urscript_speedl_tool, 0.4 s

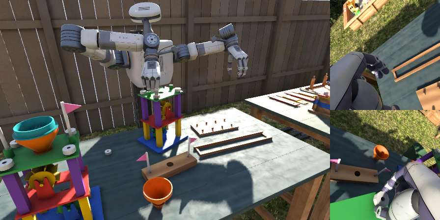R -45 256 765, 1 100 0, 2 0 -100, 12, tips 15 28 124, 15 65 125, 6 45 63, -10 42 56, -22 42 51. L 356 227 980, 0 100 0, -39 0 92, 60, tips 15 -9 124, 24 -84 125, 6 -84 125, -10 -40 66, -22 -40 59. Base. Camera 529, -1 40 92, 100 4 0

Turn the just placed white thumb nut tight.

speedl(in_tool([-0.002, 0.000, 0.002, 0.00, 0.01, 2.12]), a=5) # right
rq_move(255) # right
set_thumb([0.000, 0.000, 0.000]) # right
set_index([0.000, 0.000, 0.000]) # right
set_middle([0.000, 0.000, 0.000]) # right
set_ring([0.000, 0.000, 0.000]) # right
set_little([0.000, 0.000, 0.000]) # right
speedl(in_tool([0.000, 0.000, 0.000, 0.00, 0.00, 0.00]), a=5) # left
rq_move(96) # left
set_thumb([0.000, 0.000, 0.000]) # left
set_index([0.000, 0.000, 0.000]) # left
set_middle([0.000, 0.000, 0.000]) # left
set_ring([0.000, 0.000, 0.000]) # left
set_little([0.000, 0.000, 0.000]) # left
set_base([0.000, 0.000, 0.000])
